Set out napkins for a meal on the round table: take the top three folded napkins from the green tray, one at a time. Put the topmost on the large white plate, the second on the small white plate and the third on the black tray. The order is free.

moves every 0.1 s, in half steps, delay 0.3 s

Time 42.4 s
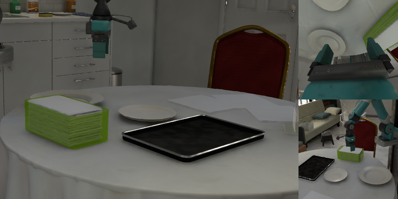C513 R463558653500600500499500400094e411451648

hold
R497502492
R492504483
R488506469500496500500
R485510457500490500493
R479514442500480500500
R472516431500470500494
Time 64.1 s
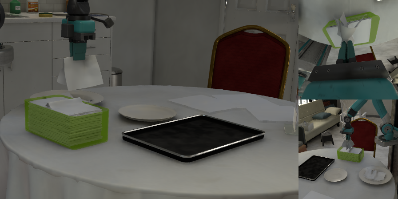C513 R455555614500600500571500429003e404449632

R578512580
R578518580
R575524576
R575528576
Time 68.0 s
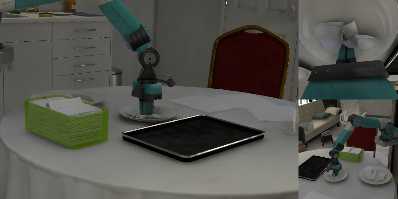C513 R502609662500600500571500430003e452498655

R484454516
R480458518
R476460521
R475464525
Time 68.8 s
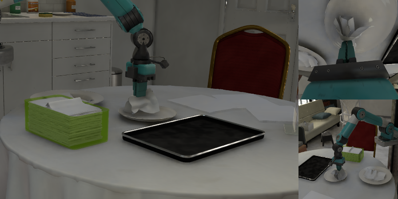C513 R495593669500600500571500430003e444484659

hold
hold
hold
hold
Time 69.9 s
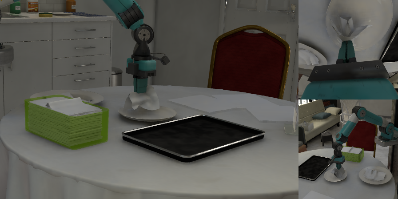C513 R498590666500600500571500430003e445484657

R542506459
R533510468
R507518493
R478526521
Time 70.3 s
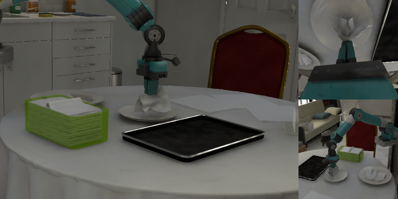C513 R507590657500600500571500430003e449489651

R466536534
R467542532
R476548523
R485550514
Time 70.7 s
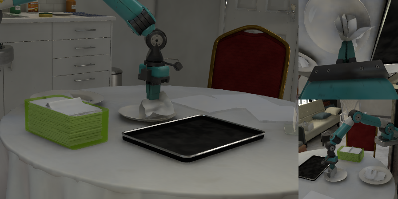C513 R505596659500600500571500430003e449491653

R494544505
R500536500
R502524498
R502514498
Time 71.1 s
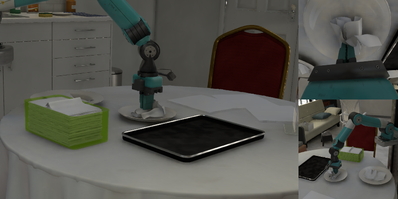C513 R502606662500600500571500430003e451496655

R500506500
hold
hold
hold
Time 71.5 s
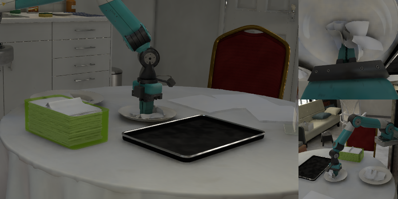C513 R502609662500600500571500430003e453499655

R500504500500500500512
R500504500500500500540
R500504500500500500539
R498504500500498500540
R498504500500500500533
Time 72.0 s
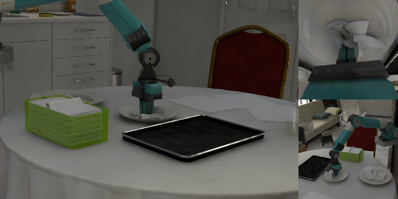C513 R502609662500600500571500430019e453499655

hold
R500504500498500500500
hold
hold
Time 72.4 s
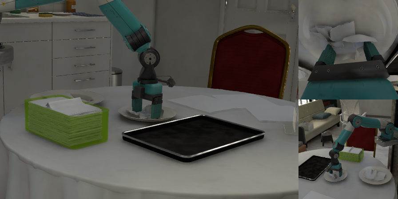C513 R502609662500600500571500430080e453499655

hold
hold
R498488498
R496470496
R491450491
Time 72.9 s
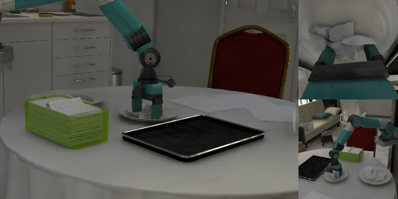C513 R502609662499600500572500430080e453500655

R484436484500500500496
R469422471
R455416459500500500494
R444420448
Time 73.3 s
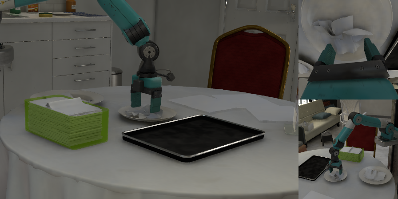C513 R500600660500600500572500430077e449491654

R437430439500500500495
R430446432
R425460428500500500495
R421476424
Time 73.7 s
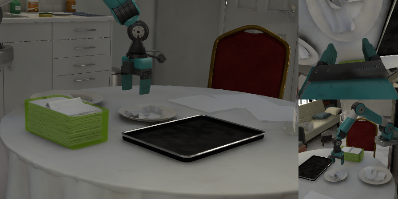C513 R489584650500600500572500430066e439474648

R421490424500502500497
R418498421
R421500422
R417500421
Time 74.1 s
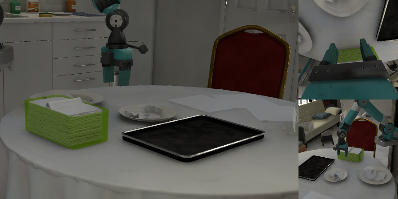C513 R473578634501600500571500430058e429463638

R419500423
R423508426
R434518435
R448528450
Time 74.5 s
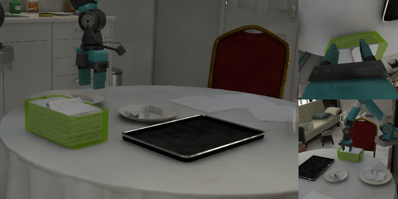C513 R456578618501600500571500430058e421459628

R466536468
R482534484
R493526495
R498514500
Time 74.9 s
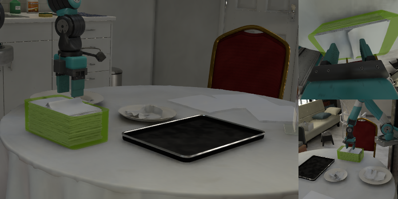C513 R445583607501600500571500430058e419460619

hold
R500500500
hold
hold
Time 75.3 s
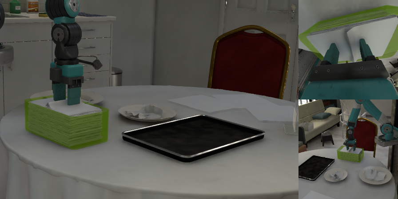C513 R444587606501600500571500430058e422463617

R500504500
R500506500
R500508500
R500508500
R500508500
R500498500
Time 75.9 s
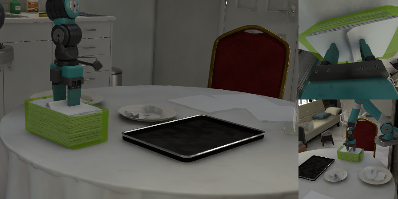C513 R444588606501600500571500430058e423463617

hold
hold
hold
hold
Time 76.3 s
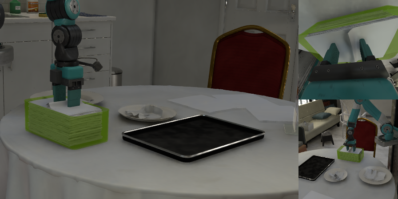C513 R444588606501600500571500430058e423463617

hold
R500502500500498500490
R500502500500500502490
R500502500500500500490
R500502502500500500490
R500502500500500500490
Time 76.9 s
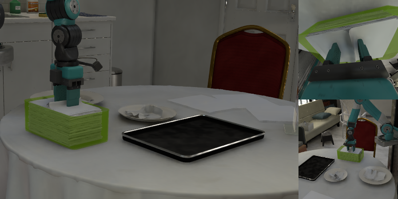C513 R444588606500600500571500430049e423464617

R500500500500500500490
R500500500500500500490
R500502500500500500490
R500502500500500500490
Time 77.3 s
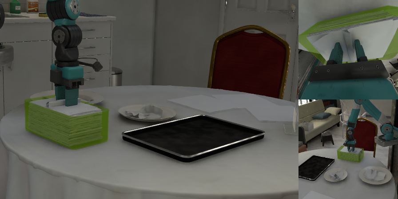C513 R444588606500600500571500430029e423464617

R500500500500500500490
R500500500500500500492
hold
R500502500500500500495
